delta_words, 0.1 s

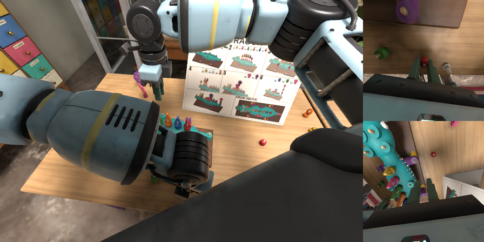R -73 319 353, 1 100 0, 18 0 98, 18. L 15 439 95, 1 100 0, 95 -1 -32, 19. Base. Camera 478, 0 80 60, 100 0 0

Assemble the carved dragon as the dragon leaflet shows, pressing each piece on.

R right 0 tipaway 0 L left 19 up 43 away 31 tipleft 1 close 19 B500500500
